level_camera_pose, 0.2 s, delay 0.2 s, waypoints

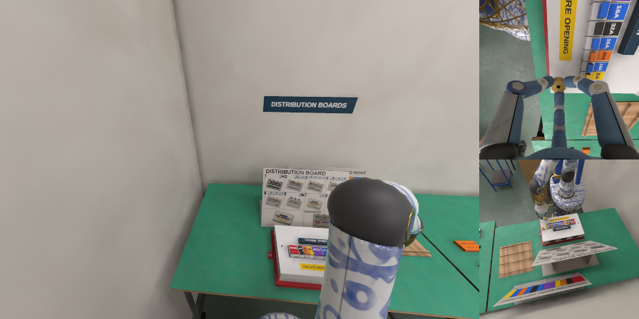R 427 609 283, 0 100 2, 55 -1 84, 18, tips 0 -18 146, 14 8 145, -15 9 145. Base. Camera 721, 0 51 86, 100 0 0
R607652321500600502555499584018t500500500i500500500m500500500 B500500500

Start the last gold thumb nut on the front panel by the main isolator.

R601652323499600501528499596004t500510495i489493494m510492494
